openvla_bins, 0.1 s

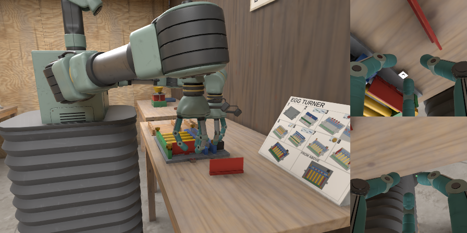R 54 86 633, 2 98 21, -54 19 -82, 30, tips 0 -23 147, 20 12 147, -20 12 147. L 154 90 859, 2 98 22, 4 21 -98, 40, tips 0 28 147, 24 -14 147, -24 -14 146. Base. Camera 387, -2 -98 -21

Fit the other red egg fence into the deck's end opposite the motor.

128 134 119 129 132 129 54 128 128 128 128 128 128 128 128 128 134 137 122 128 125 128 71 128 128 128 128 128 128 128 128 128 128 128 128
